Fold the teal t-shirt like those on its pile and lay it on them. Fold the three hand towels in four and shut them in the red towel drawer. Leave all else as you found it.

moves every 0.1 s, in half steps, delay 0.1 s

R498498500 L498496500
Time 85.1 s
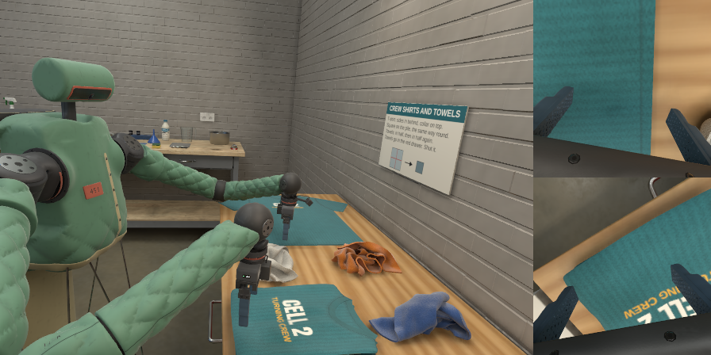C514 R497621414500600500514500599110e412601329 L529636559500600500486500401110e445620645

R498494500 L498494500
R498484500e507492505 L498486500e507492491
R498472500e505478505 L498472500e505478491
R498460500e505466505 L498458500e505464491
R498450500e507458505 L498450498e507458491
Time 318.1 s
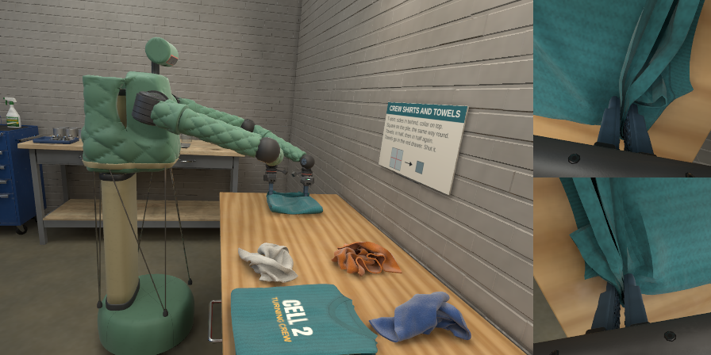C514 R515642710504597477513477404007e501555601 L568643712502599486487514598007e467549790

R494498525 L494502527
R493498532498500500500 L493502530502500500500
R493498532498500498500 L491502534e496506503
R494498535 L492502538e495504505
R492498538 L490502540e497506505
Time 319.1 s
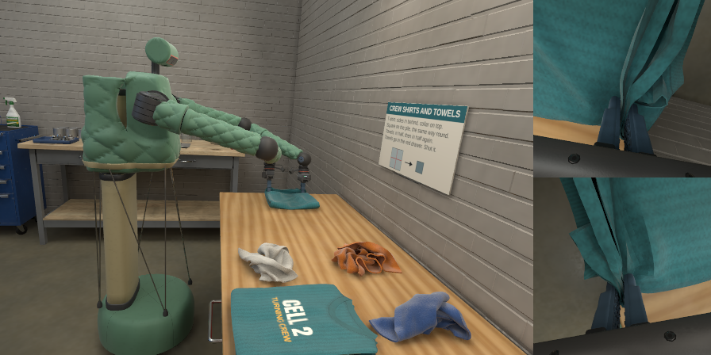C514 R512642729504596474513473404007e499556621 L565643731502599486487514598007e460548801

R493498530 L493502533
R497498509 L494502513
hold
hold
hold
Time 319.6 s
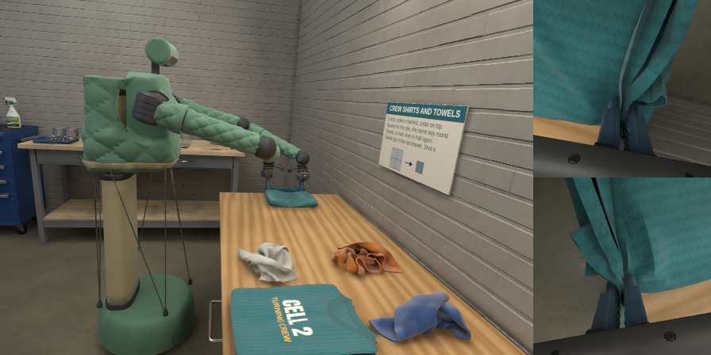C514 R511642735504596473513472405007e498557628 L564643738502599486487514598007e457548805

hold
hold
hold
hold
L497498505500500500509
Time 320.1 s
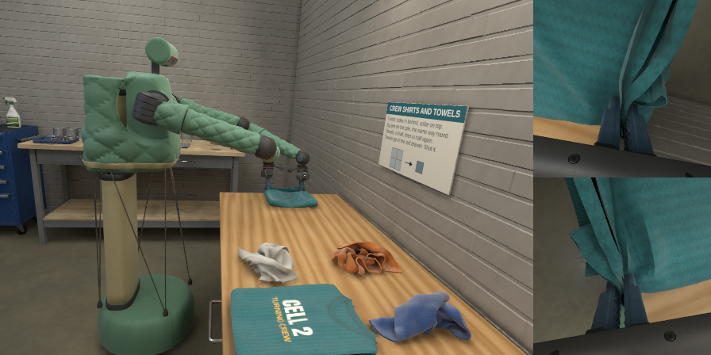C514 R511642735504596473513472405007e498556628 L564643738502599486487514598007e457548805

L498492512500498500525
L499490516e509498491
L498490514502498500539e510500488
L498490512
L496494511500500500517
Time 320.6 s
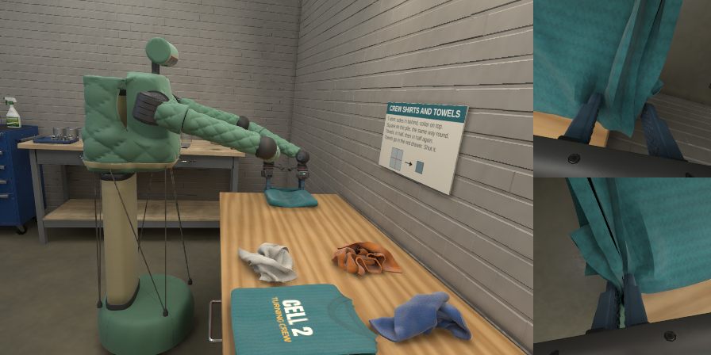C514 R511642735504596473513472405007e498556628 L564642742502599486486514598048e456546807

L498494511500500500500
L497496509498498500500
L499496504490496500500
L498500500482496499500
L498504500477496498500
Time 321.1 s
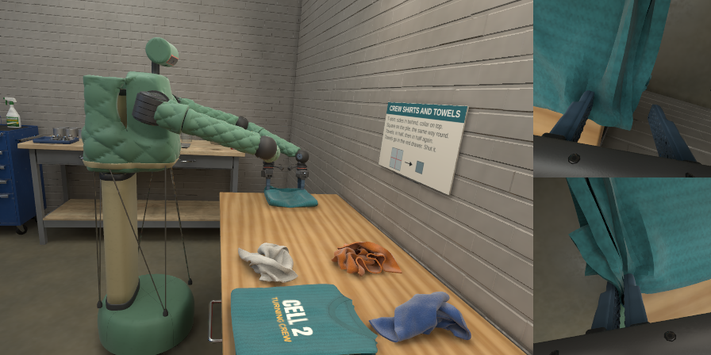C514 R511642735504596473513473405007e498556628 L564642744503598482484519597065e454547809

L496508499473496496504
L496508499473494496500
L497508496475494498500
L499506494473496498500e492540491
L499506492471496499500
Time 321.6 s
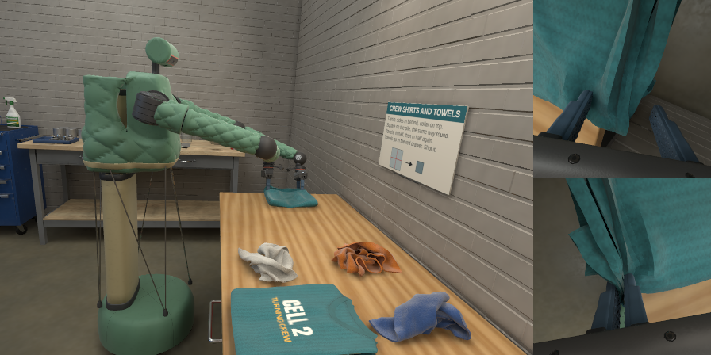C514 R511642735504596473513472405007e498556628 L563645744506591460481540589069e448555813

L499504494473496498500
L497506494473496498497
L497506494471496497500
L497504494471496497496
L499504492471496499500
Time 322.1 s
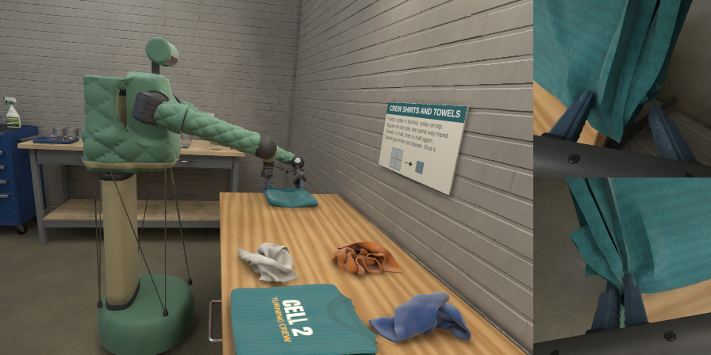C514 R511642735504596473513472405007e498556628 L563647743509578439479562576065e442565814

L499504492473496498500
L497502494484498499500
L497498496
hold
hold
hold
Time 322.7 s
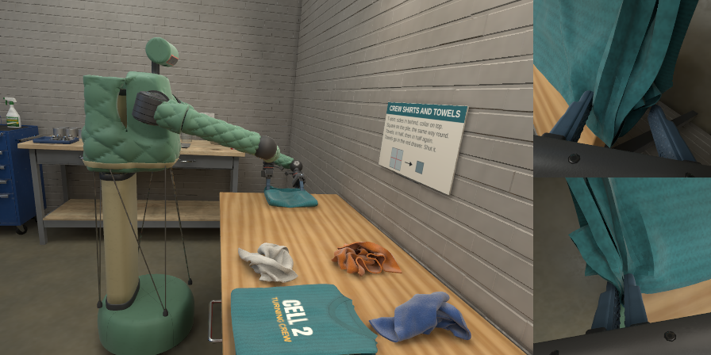C514 R511642735504596473513472405007e498556628 L563648742511568428478573565065e439573813

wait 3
L497500494490498502503e513516478
L497502492480496503500
L494502491476494504495
L496498490476494504500
L497496492474494504500e500554462
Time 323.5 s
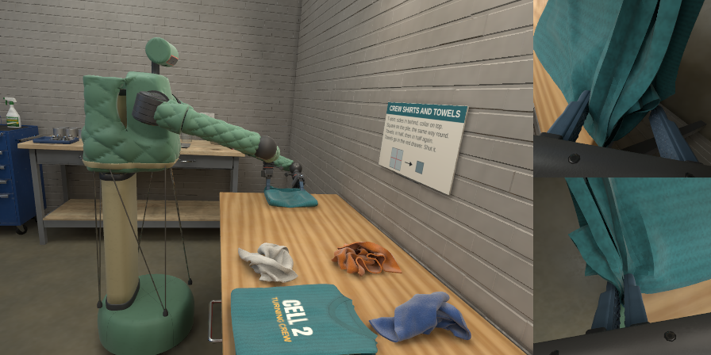C514 R511642735504596473513472405007e498556628 L563649741512560421475579556066e438577812

L497496492476494504490e500556460
L499496492484496503490e504542463
L499496492496498501492
L501492494500500500500
L499494496502500502494
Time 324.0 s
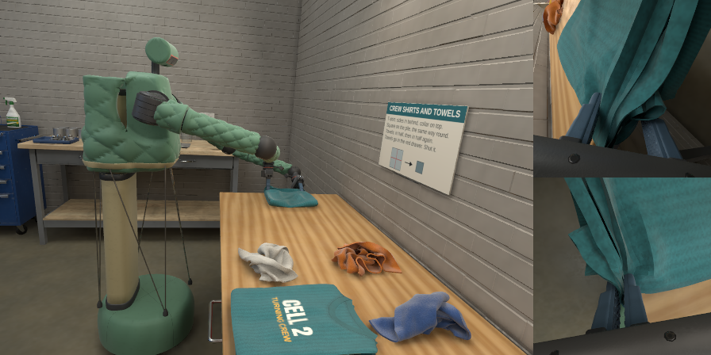C514 R511642735504596473513472405007e498556628 L563648739514547413471586541045e435586808

L501492496
L499492496502500500490
L501490496
L500494498502500502493
L500492498
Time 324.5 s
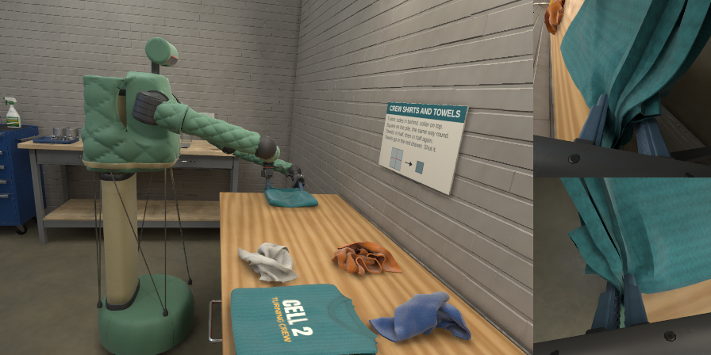C514 R511642735504596473513472405007e498556628 L564646739514546412471586541030e435585808

L500494500504500501490
L500492500504500499490
L498496502506500501492
L500494502506500501492
L498500502506500501495
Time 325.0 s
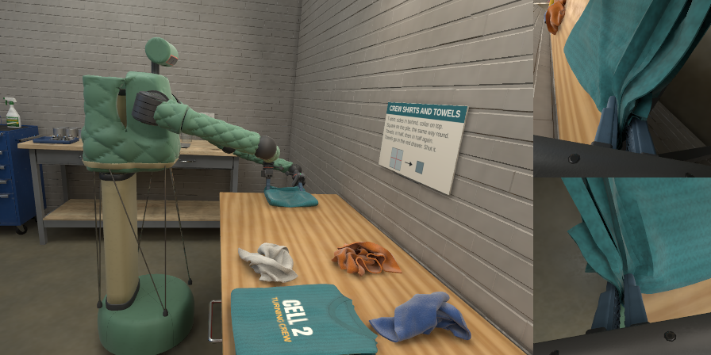C514 R511642735504596473513472405007e498556628 L564643738513547413471586542009e436584809

L498500500
L498502502
L498502502505498503500
hold
L498502500504500501500
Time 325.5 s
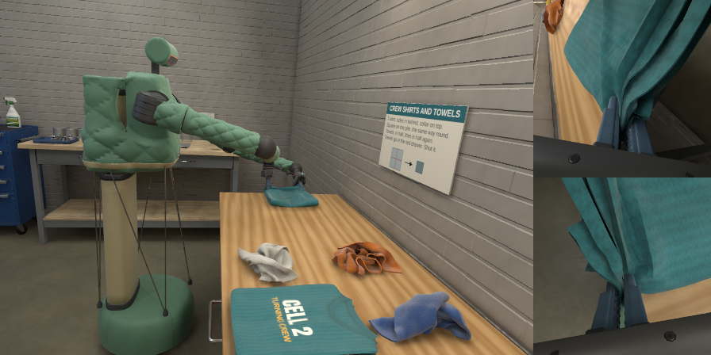C514 R511642735504596473513472405007e498557628 L565643739513548413471585543008e436583809

hold
hold
hold
hold
R499486494498500500500 L496490499508500501500
R499474492 L497478496514500500500
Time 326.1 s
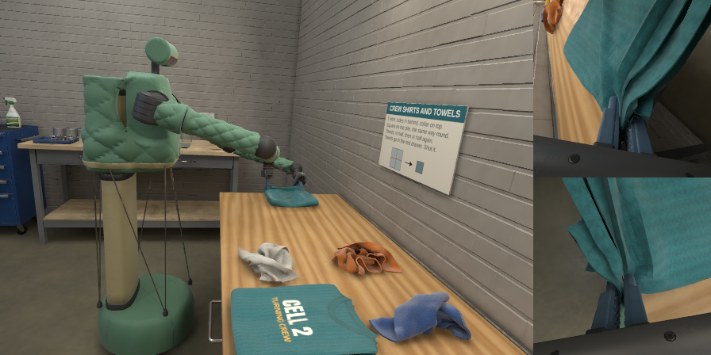C514 R511642735504596473513472405007e498557628 L565643739513549414471585544008e436583809

R500466490498500500500 L497468496516502499500
R498466488496500499500 L499462494514502500500e522468500
R500466488 L497464494514502500500
R498466490 L499462494514502500500
R500466490496500501500 L499464492512502500500
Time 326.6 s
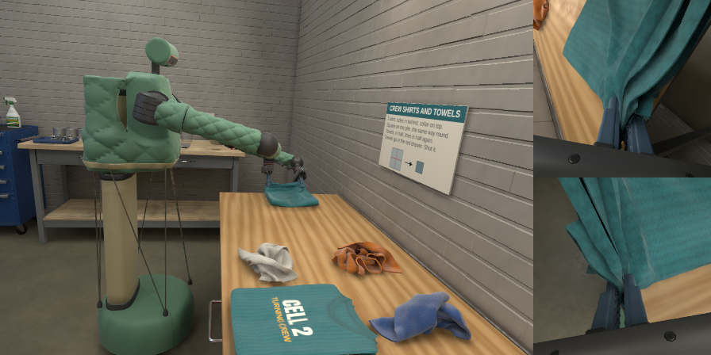C514 R511635733505595470513470405007e500552627 L564636738512559420472579554007e437575814

R498468490 L499462494512502498500
R498468490496500499500 L497466494514502498500
R498468488 L499464496514502500500
R500468490496500499500 L499464494512502500500e525472490
R500468490 L499466494512502500500
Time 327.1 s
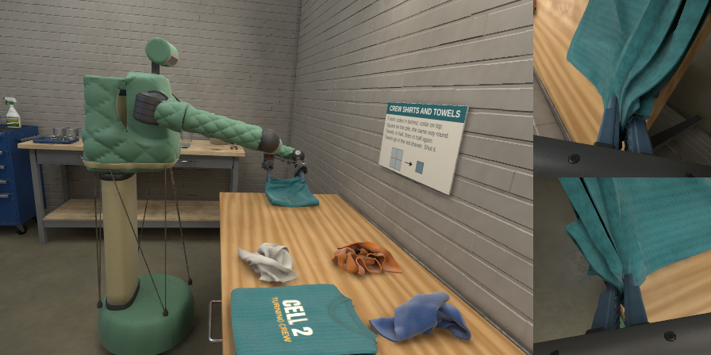C514 R512627731505594468513467406007e501548625 L565627737511568427473572563007e439568816

R497480494498500500500 L497478496508502499500
L498488498
R498498498
hold
hold
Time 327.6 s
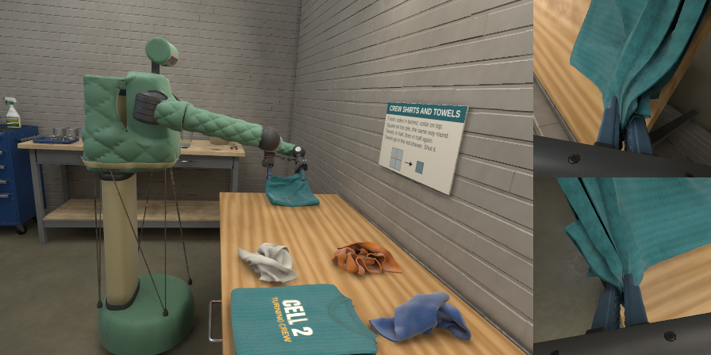C514 R512624730505594466513466407007e501545625 L565624737511571430474570567007e440563817

hold
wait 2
R500474490 L500472490508502501500
R501450480498500500500 L501450480516506499500
R502436473 L504434473520508499500
R501438471e509452491 L502436473520506499500e541456479
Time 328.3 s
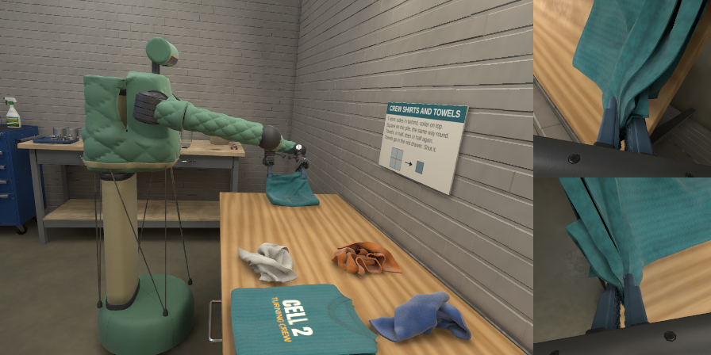C514 R512619728505594466513465407007e502543623 L565619735510574433475567570007e442560817

R503436471498500500500e511432492 L502434473520506499500e537452480
R504436473e507440491 L502438475520506499500e541454475
R503438471498498500500 L502438473520506499500
R503440469498498500500e504452487 L503436471520506499500
R503440465e504432487 L503438469520508499500
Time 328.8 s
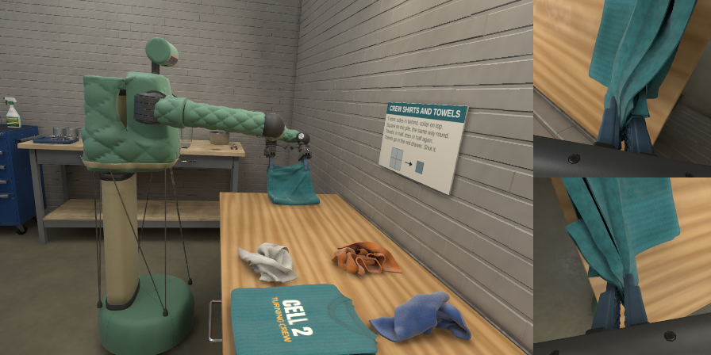C514 R513604722506593465513464408007e505528616 L566604728508584447480554582007e449547815

R503436465498500500500 L503438469520508499500
R502440463 L501440471520506499500
R503438465e499450482 L503436469520506499500
R502438463502498502500e497430478 L503438465516502499500
R502436463506498501500e496444464 L502436463512500502500
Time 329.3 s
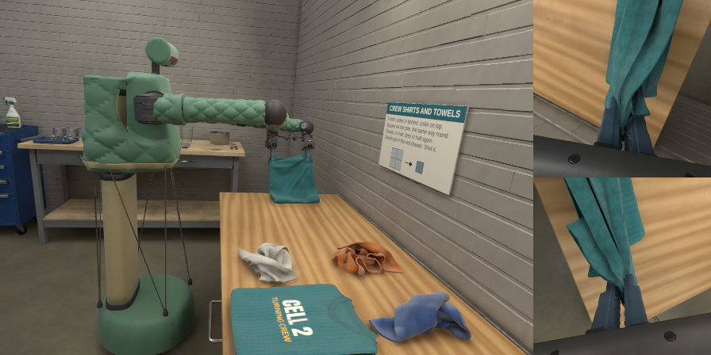C514 R515589713506593464514463408007e505512609 L568589721506592461485539591007e456535810

R500438462509498503500e497472454 L502436459511498502500
R502436459509498503500 L503434455511498502500e539462451
R503436457509496503500 L501436453511498502500e538462449
R503434455509496503500 L503432453510496500500e536460450
R501438453509498503500 L499436454510496500500
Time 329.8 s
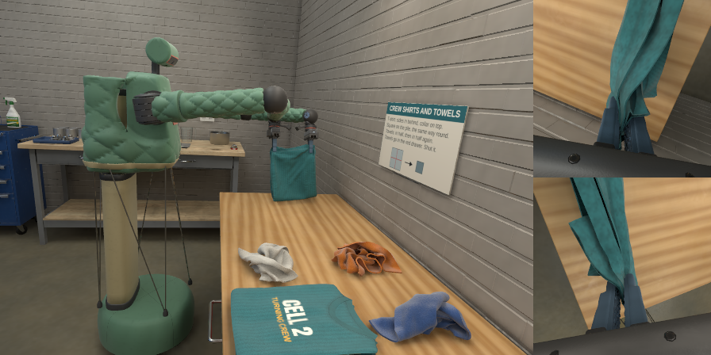C514 R516573703505595471517470406007e504499595 L569573711505595470483530594007e463523802

R498436452509498503500 L499438456511496502500
R498438452508496501500 L498440460511498502500
R498446452510496500500 L496446464511498502500
R498450452511498502500 L495448468511498502500
R498454452509496503500 L494454475511496502500e520470458
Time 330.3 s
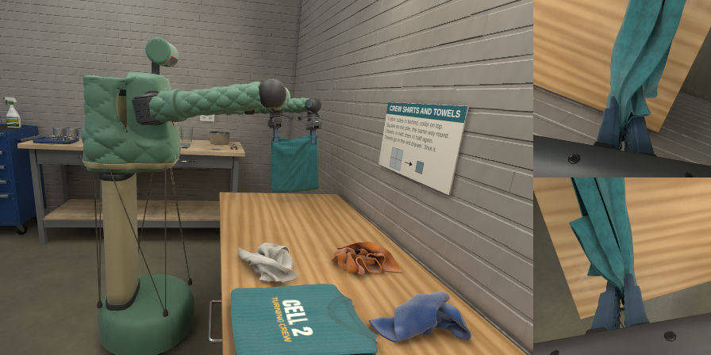C514 R516558691505598479520478404007e500493577 L569558700504598479480522596007e469513793

R498458450507488503500 L491456479511488502500
R494462448507480503500 L486460486509480503500
R490462449507476505500 L478462489509476503500
R486464450507476505500 L470466489509474503500
R484466448507474503500 L466464487507474503500
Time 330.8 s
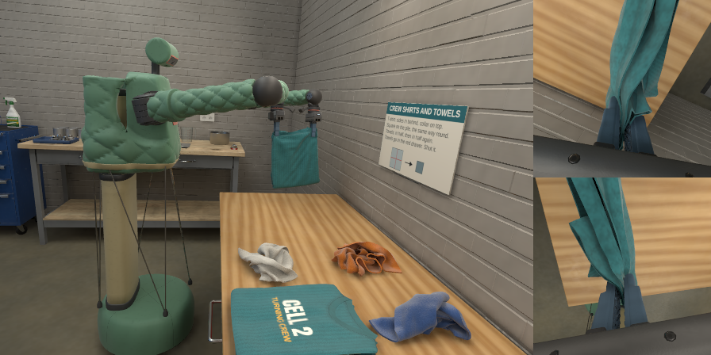C514 R516548678504599487533486407007e495492561 L566548695504599487468514594007e470504788

R481468446507474503500 L462468490507476505500
R479472447507476503500e476508441 L458472491509476505500e504482487
R479474445507476505500e474508439 L454474489509474505500e500478490
R479478447507476505500 L451478488507474503500e501480492
R477484447507474505500 L451482488507474503500
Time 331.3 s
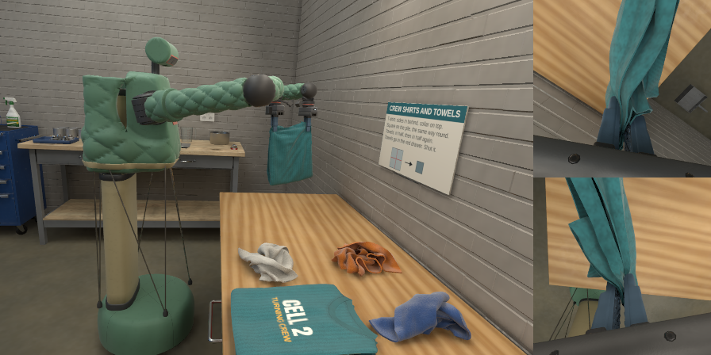C514 R511541664503600494553493416007e488492543 L557541692503600495447506584007e469497789

R480486449505472503500 L449484488505472505500
R480488449503470504500 L445488487505470507500
R478490449503470506500 L439490487503470506500
R477490447503470506500 L435490486503470506500
R477490447503470506500 L429490485503468506500e498490500
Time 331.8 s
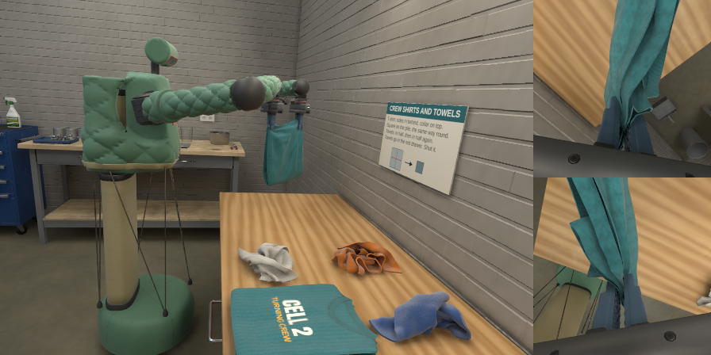C514 R507538650500600499573499432007e480496528 L543538688500600500427501569007e467493790

R476492449503468506500 L426490481505468505500e498486498
R476492449503470506500 L426492481505470505500e500494498
R476494451503470506500 L424494482503470506500e500496498
R479494455503470506500 L428492481503468506500e500494498
R477496457503470506500 L428494481503468506500e501494496
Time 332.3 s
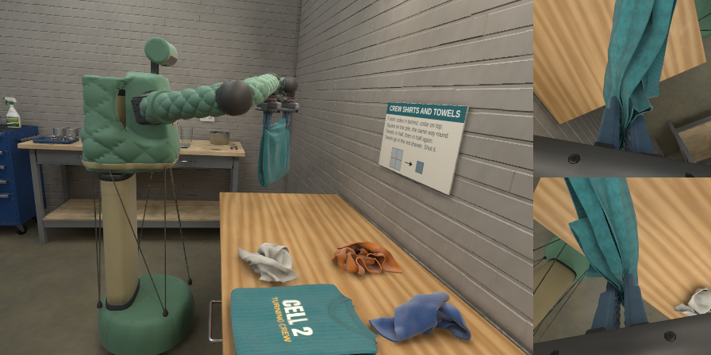C514 R501537635496600502589505454007e470500515 L525537683496600502411496546007e465489792

R477496459501472504500 L432496479501472506500e503496493
R477496459501474504500 L433496476501476506500e503500495
R478496461501478504500 L435496476501478504500e505498491
R478496461501478504500 L435496474501476504500e505498491
R478498463498478502500 L437496472499476504500e506498489
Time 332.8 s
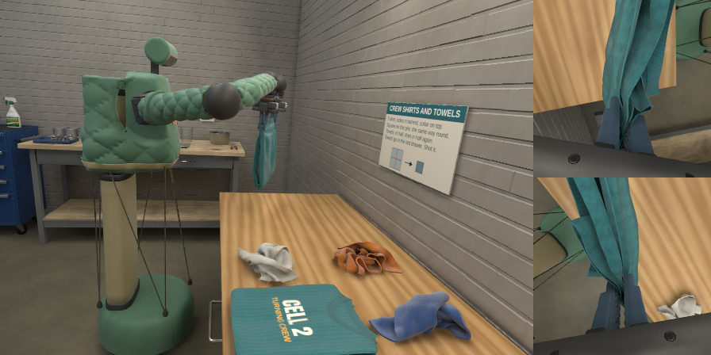C514 R496537624491600502597509477007e461503505 L508537677492600503403491523007e464485792

R480498465498478502500 L439498471499478504500e508498487
R480498467501478504500 L438498469501478504500e510498484
R478498467501478504500 L438500469501478504500e509496482
R479500469499476504500 L438500467501478504500e509492480
R479500471498476502500 L440500467501476504500
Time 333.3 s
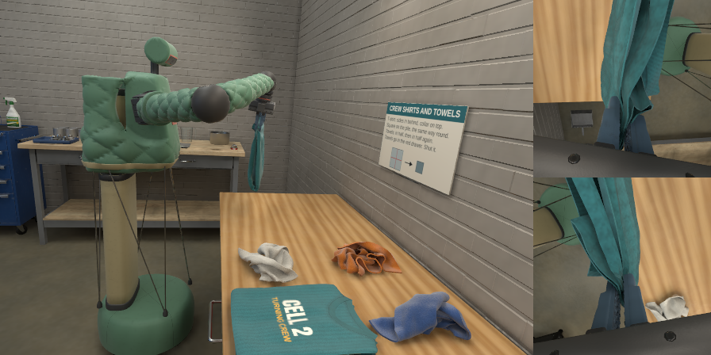C514 R491537614488599500599512497007e454505498 L492537668489599501401489503007e465482790

R479500471500478502500 L440500465499476504500
R482500475500480502500 L444500468499480504500
R488498486500486502500 L464500479500486502500
L485498494
R496496503
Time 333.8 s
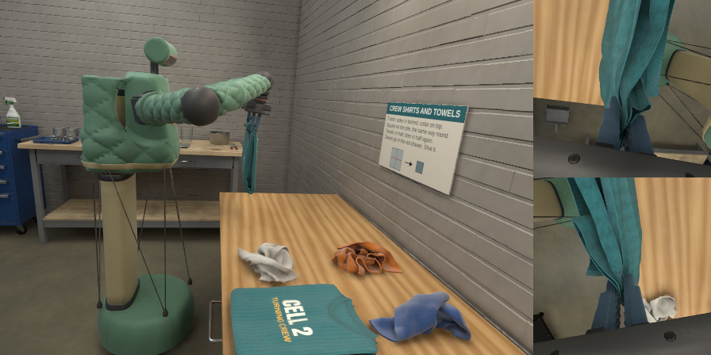C514 R487538607487599498598514515007e448507494 L479538660486599499402486486007e466479785

hold
L498496502498500500500
L496496501
R494496503
R495496505
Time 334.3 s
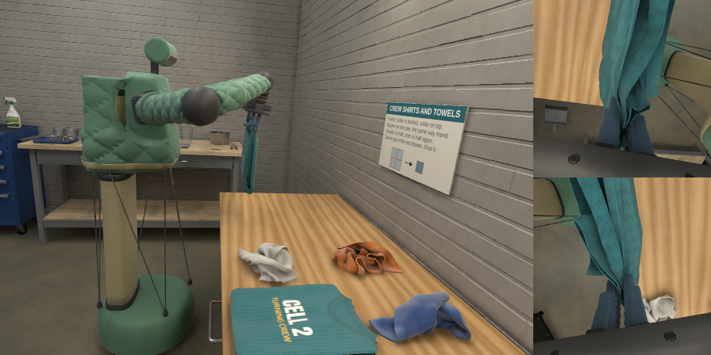C514 R487538607486599498598514515007e448507494 L479538660486599498402486485007e466480785

R495496507
L499498504500498500500
hold
hold
L496496501
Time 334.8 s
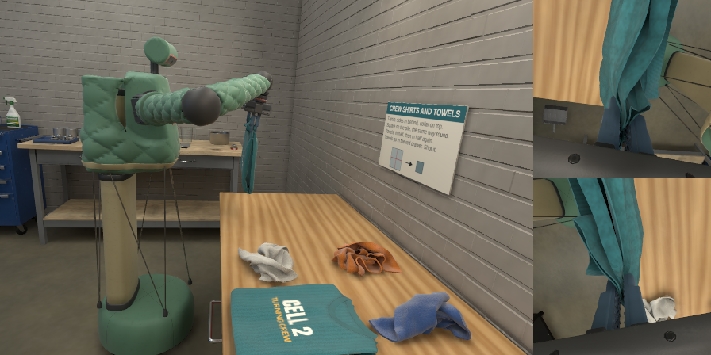C514 R487538608486599498598514515007e449507494 L479538660486599498402486485007e466480786

hold
hold
hold
hold
hold
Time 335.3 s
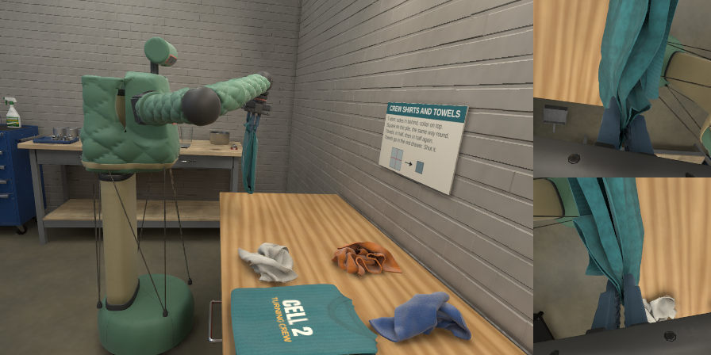C514 R487538608486599498598514515007e448507494 L479538660486599498402486485007e466480785

hold
hold
hold
hold
hold
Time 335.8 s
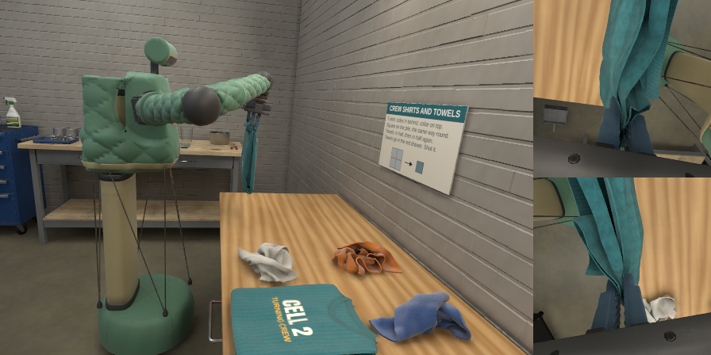C514 R487538608486599498598514515007e448507494 L479538660486599498402486485007e466480785

hold
hold
hold
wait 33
B500498500
B500494500
